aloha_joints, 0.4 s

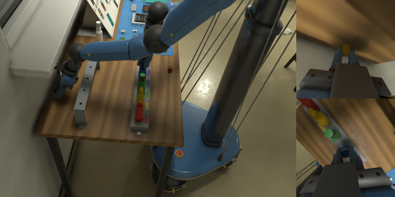R joints -47 -5 115 4 -91 -12, 332 83 141, 17 30 -94, 87 -49 0, 21. L joints -8 30 44 -20 -49 -139, 685 185 25, 46 19 -87, -39 92 0, 21. Torso joints 696. Base. Camera 336 959 891, -3 -67 -74, -100 -4 8
[-0.146, 0.520, 0.765, -0.348, -0.854, -2.425, 0.23, -0.827, -0.088, 2.014, 0.076, -1.584, -0.213, 0.23, 0.696, 0.000, 0.000, 0.000]

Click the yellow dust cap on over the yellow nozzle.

[-0.160, 0.374, 1.111, -0.302, -1.020, -2.435, 0.00, -0.828, -0.091, 2.008, 0.075, -1.575, -0.212, 0.37, 0.696, 0.000, 0.000, 0.000]
